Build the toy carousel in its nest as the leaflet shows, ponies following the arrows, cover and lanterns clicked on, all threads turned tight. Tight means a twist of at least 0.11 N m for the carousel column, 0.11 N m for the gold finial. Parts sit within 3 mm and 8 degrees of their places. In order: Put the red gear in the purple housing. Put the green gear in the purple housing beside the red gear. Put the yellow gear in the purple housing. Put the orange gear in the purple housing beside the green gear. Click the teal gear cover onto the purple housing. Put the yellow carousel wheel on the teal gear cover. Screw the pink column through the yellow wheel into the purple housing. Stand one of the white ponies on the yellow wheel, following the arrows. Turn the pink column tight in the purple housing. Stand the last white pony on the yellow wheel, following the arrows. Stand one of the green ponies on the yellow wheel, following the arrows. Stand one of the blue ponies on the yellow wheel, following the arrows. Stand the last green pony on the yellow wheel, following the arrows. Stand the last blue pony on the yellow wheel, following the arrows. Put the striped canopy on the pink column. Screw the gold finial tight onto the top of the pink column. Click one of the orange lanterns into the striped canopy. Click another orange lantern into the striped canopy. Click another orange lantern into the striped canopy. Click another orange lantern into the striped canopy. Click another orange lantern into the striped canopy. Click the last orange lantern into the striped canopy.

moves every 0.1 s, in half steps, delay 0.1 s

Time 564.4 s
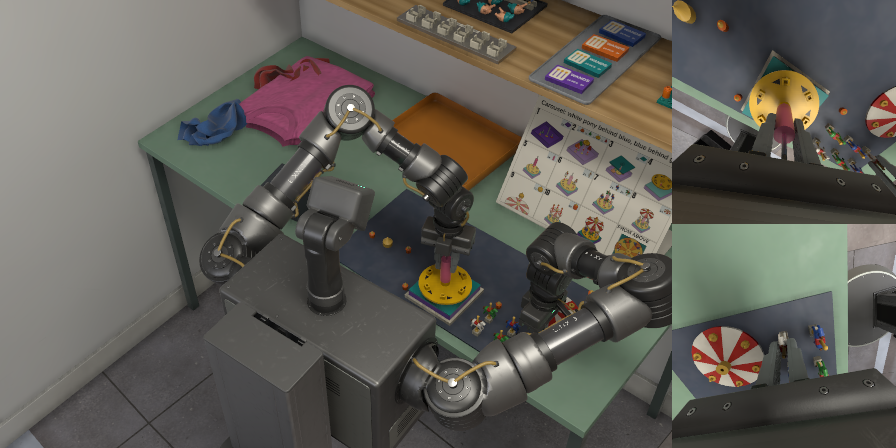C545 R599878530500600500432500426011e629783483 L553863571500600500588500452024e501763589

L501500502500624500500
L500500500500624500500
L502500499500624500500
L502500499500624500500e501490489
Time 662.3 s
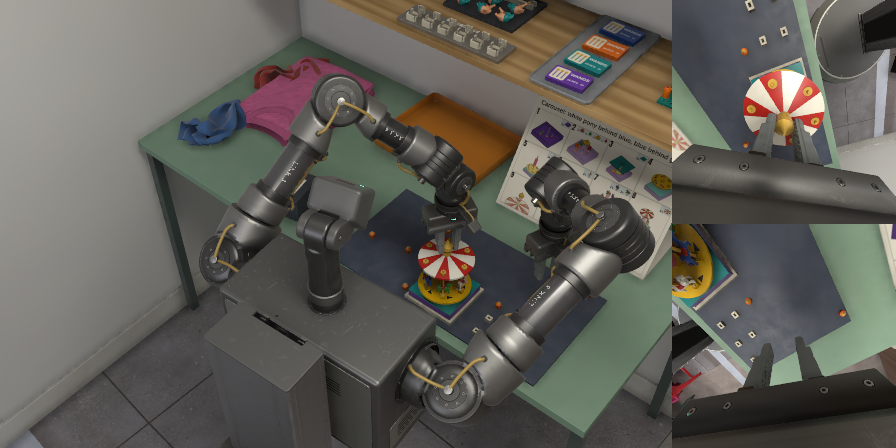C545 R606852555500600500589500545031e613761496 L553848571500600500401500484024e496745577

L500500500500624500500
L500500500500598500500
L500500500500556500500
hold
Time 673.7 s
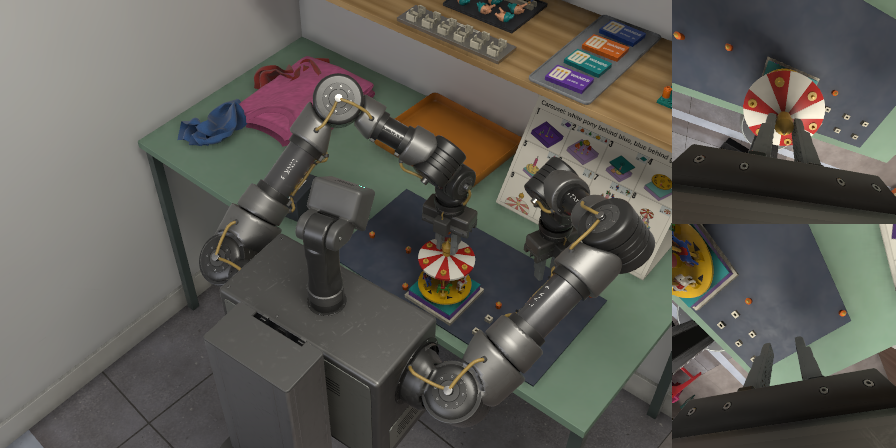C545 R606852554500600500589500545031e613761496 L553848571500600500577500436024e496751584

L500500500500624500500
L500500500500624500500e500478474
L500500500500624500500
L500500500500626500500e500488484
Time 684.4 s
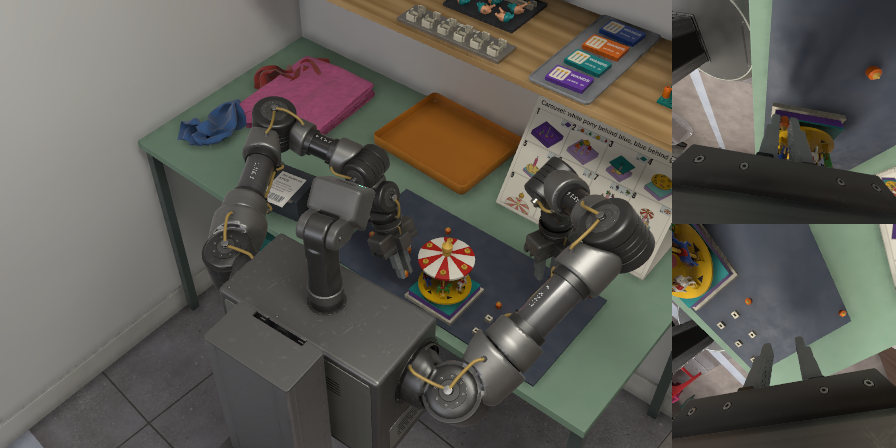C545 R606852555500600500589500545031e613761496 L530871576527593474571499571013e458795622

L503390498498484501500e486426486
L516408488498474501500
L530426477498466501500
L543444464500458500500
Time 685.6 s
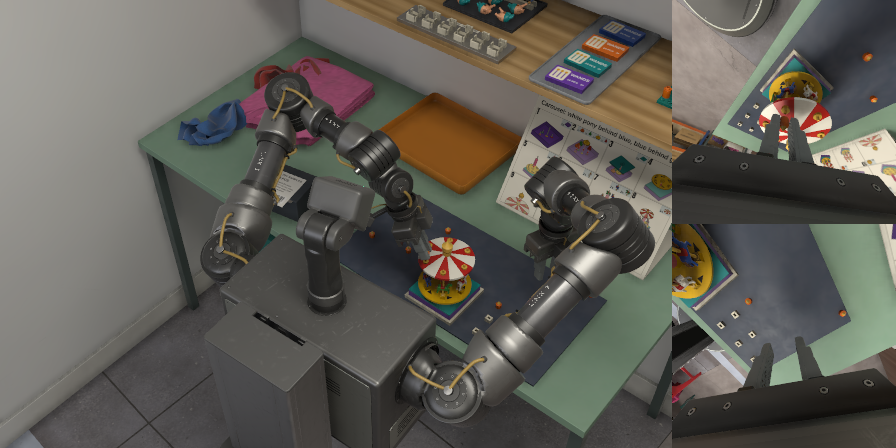C545 R606852555500600500589500545031e613761496 L541848568536593490526500597013e470773613

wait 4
L500506500
L500514500
L500520500
L500520500
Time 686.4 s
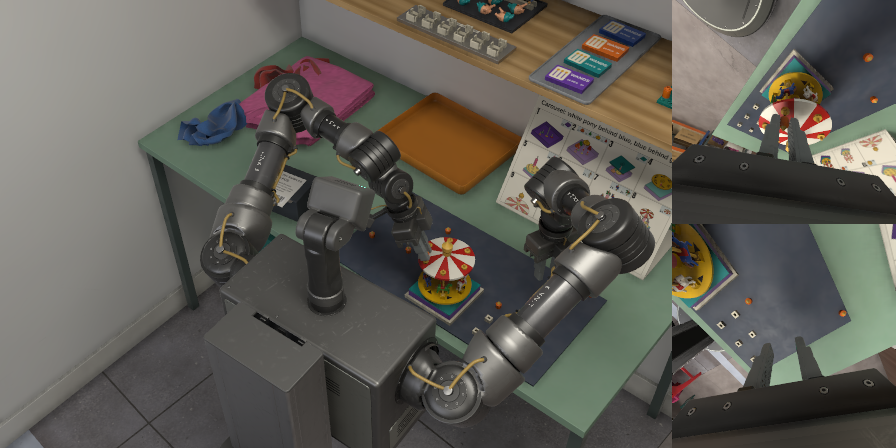C545 R606852554500600500589500545031e613761496 L541849568536593490526500597013e470774613

L499520498e506506501
L499518498
hold
hold
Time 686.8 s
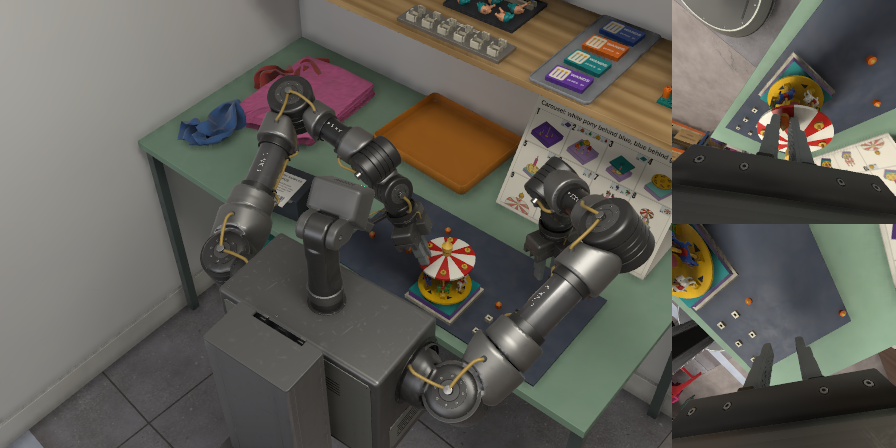C545 R605852554500600500589500545031e613761496 L541852568536593490526500597013e471776614

L500504500
L500498500
L500494500
L500490500
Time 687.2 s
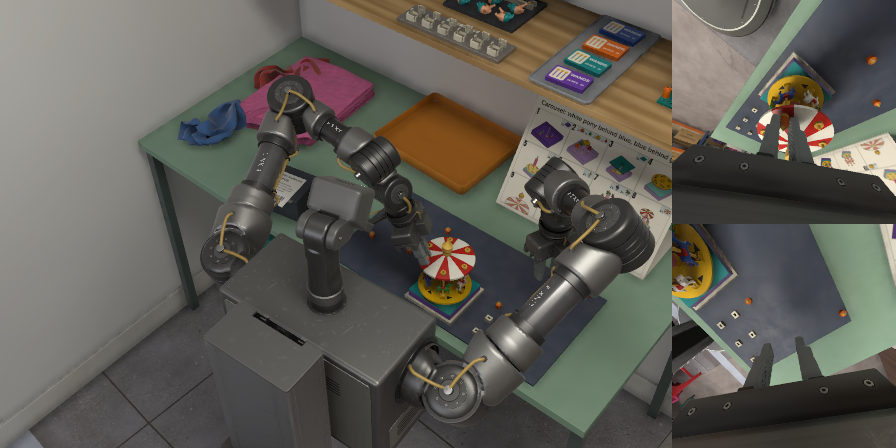C545 R606852554500600500589500545031e613761496 L541852568536593490526500597013e471776614

hold
hold
hold
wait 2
L500500500
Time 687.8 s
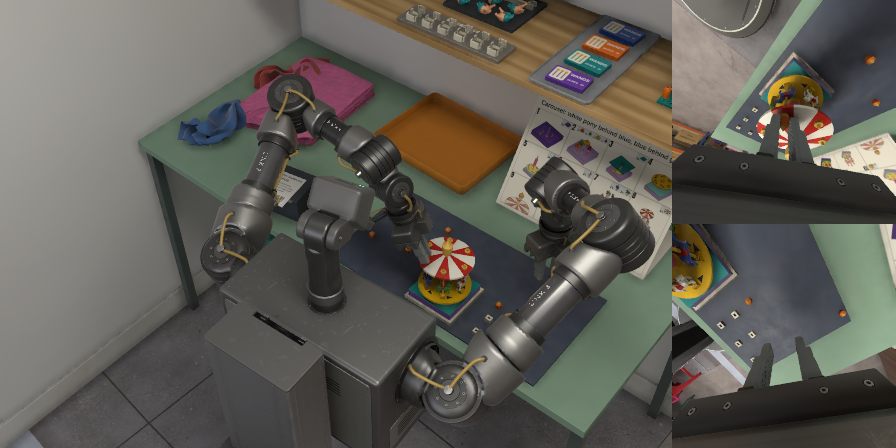C545 R606852555500600500589500545031e613761496 L541851568536593490526500597013e471775614

L500502500502500499510
L500502500502500499509
hold
hold
L499502498
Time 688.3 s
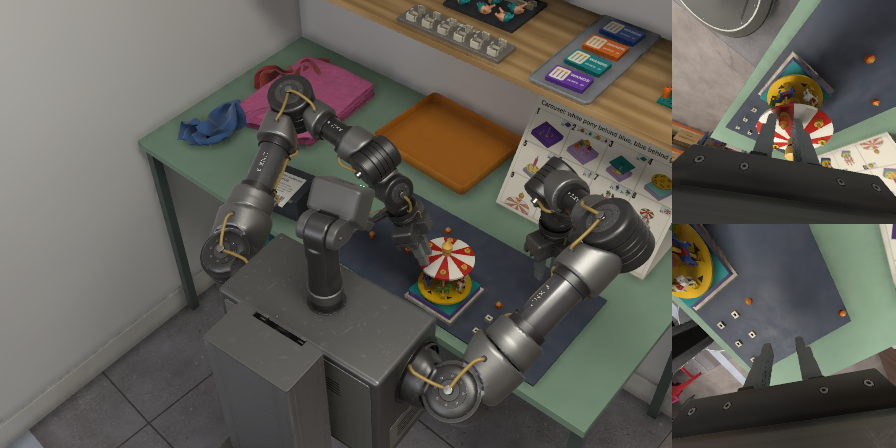C545 R606852554500600500589500545031e613761496 L541851568536593491526499597022e471775613

hold
hold
hold
R491510502 L500488500
R481522505 L500476503
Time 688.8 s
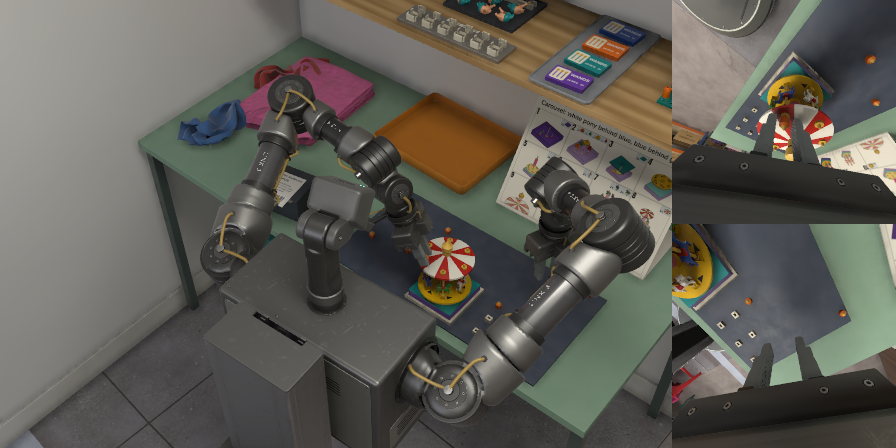C545 R606852554500600500589500545031e613761496 L541852568536593491526499597022e471775614

R462544510 L499456511
R447562514 L497446522
R432580518 L493456546
R425586518 L487480571500498503500
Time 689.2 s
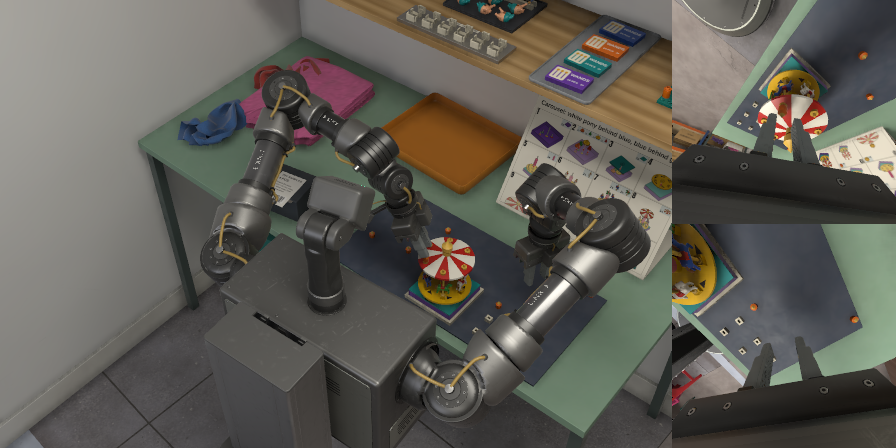C545 R599860556500600500589500545031e613766500 L541845569536593491526499597022e468771613

R434578516 L481512599501498512500
R446562515 L478532614505500519500e477512510
R465542510 L477540613507500528500e504502499
R478526505 L477536600509500534500e529482485
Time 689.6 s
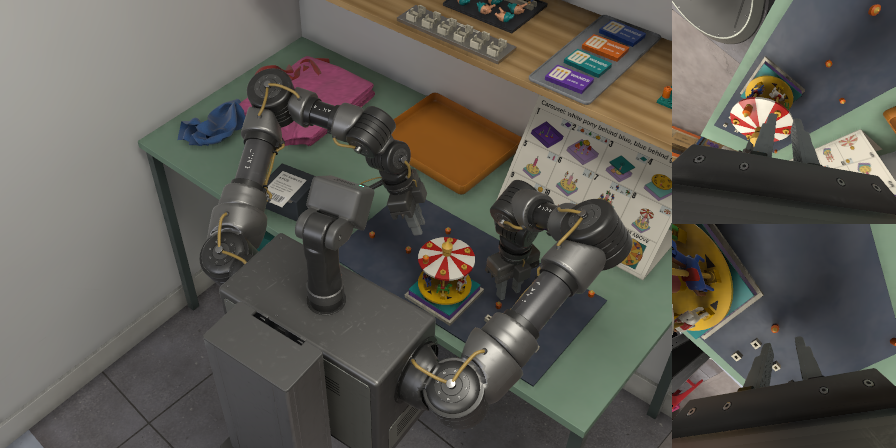C545 R586875559500600500589500545031e610776510 L538845587530595492526500597022e461772616

R490512500 L477530581511500537500e552468472
L481524566512500534500e560462466
R500500500 L487514545510500525500e552470469
L492508529506500518500e537478476
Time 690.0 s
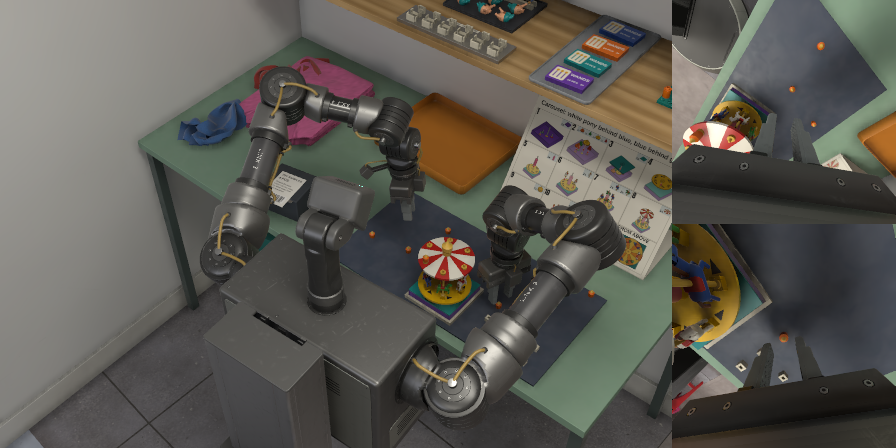C545 R584878560500600500589500545031e609778512 L533851604508600497526501597022e468768612

L496504514e520488487
hold
hold
hold
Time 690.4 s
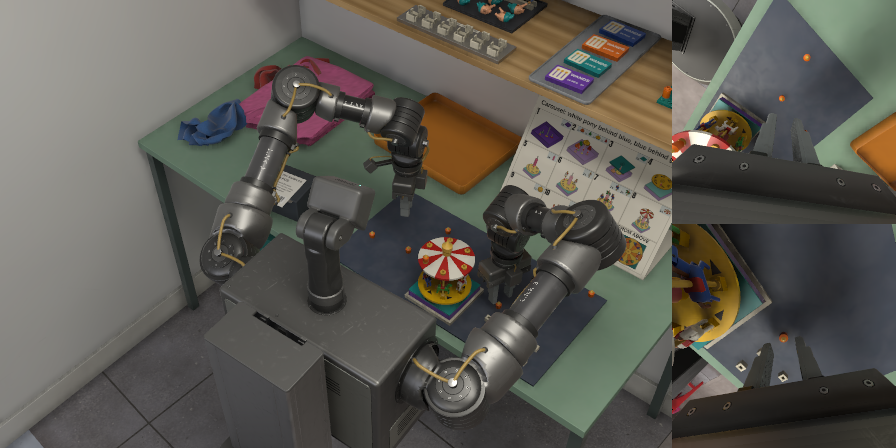C545 R584878560500600500589500545031e609778512 L532852608500600500526500597022e473765609

R500508500
R498518501
R497530500
R497536500e496520511
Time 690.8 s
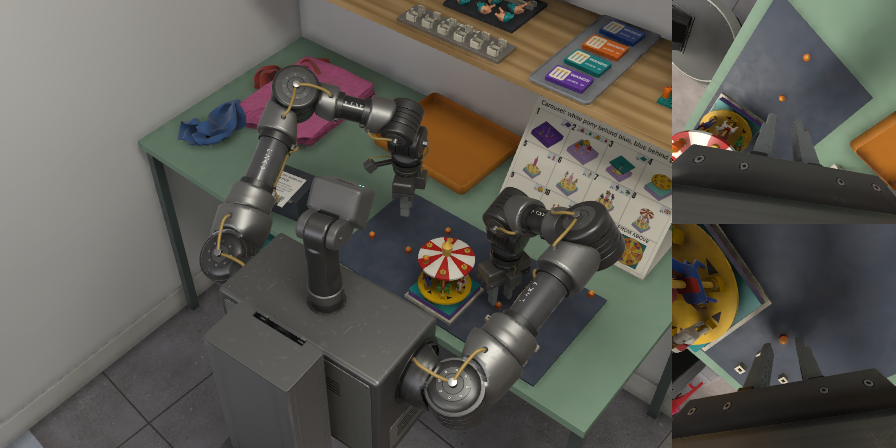C545 R583880560500600500589500545031e609779513 L532852608500600500526500597022e473765609

R499532498
R500522500
R500510500
R500504500
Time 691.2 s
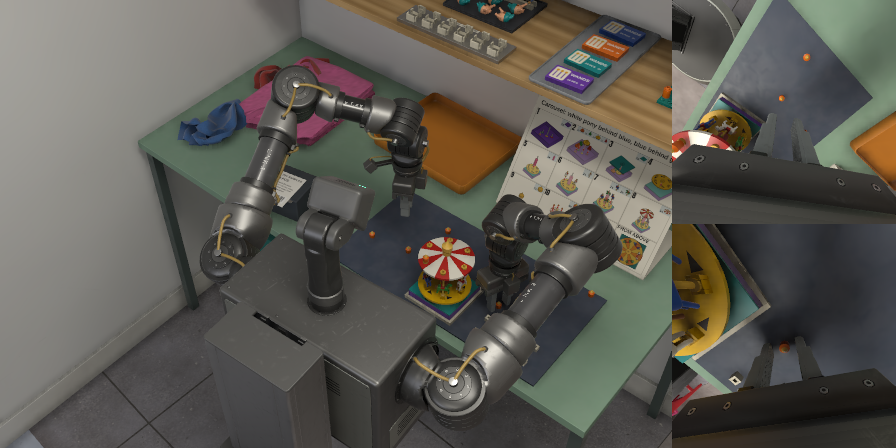C545 R583886560500600500589500545031e608783514 L532852608500600500526500597022e473765608

hold
R500500500500500500469
hold
hold
hold
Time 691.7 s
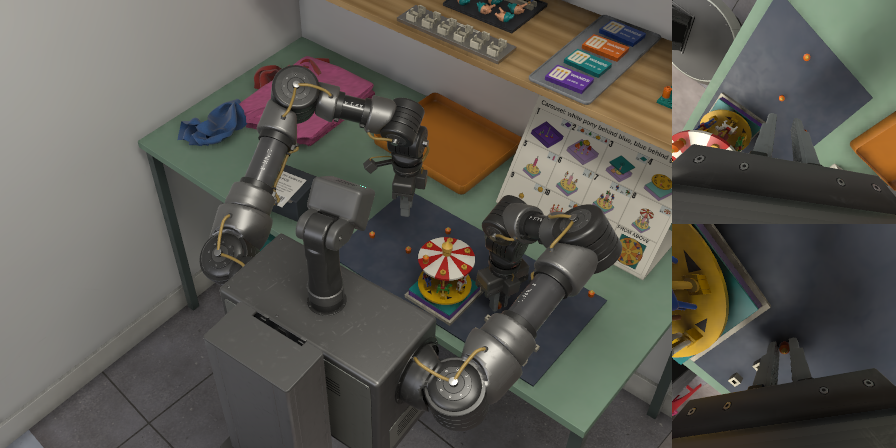C545 R583886560500600500589500545013e608783515 L532852608500600500526500597022e473765608

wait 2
R500488500
R500472500
R500444500
R497420500
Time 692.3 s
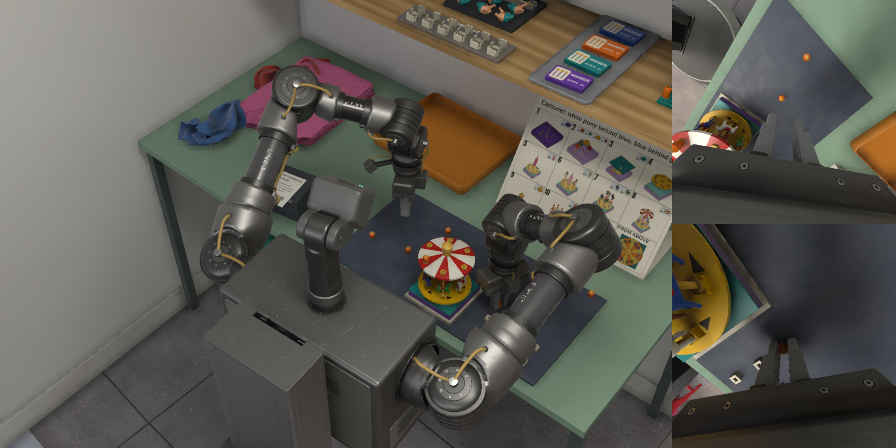C545 R583884560500600500589500545013e608782514 L532852608500600500526500597022e473765608

R490392500
R478378502
R455378505500494500500
R431392506500486500500e449422497
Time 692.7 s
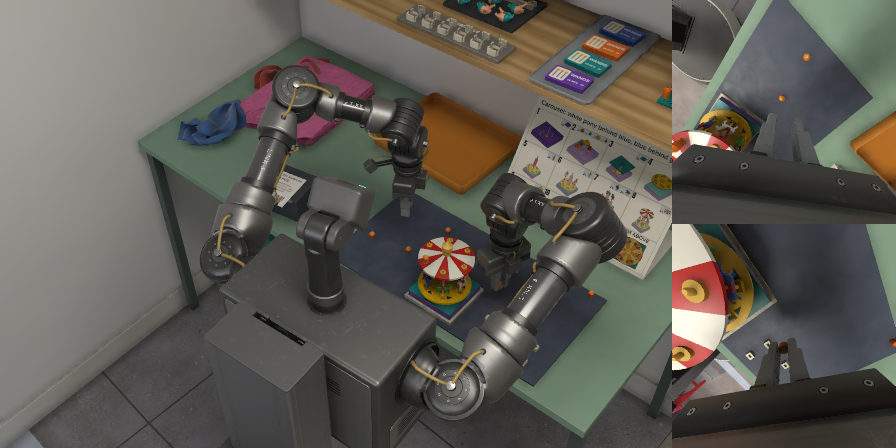C545 R582868560500600500589500545013e606769510 L532852608500600500526500597022e473765609

R419416507499478498500
R425440508499474498500
R439468507498480501500
R457488503500488503500
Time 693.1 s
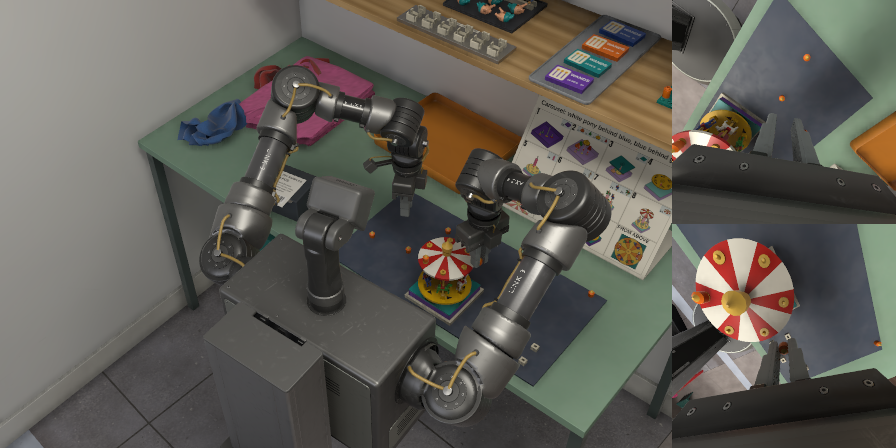C545 R568848562501600500583499556013e596756510 L532852608500600500526500597022e473765608

R476508501
R488516501
R497514500
R500506500
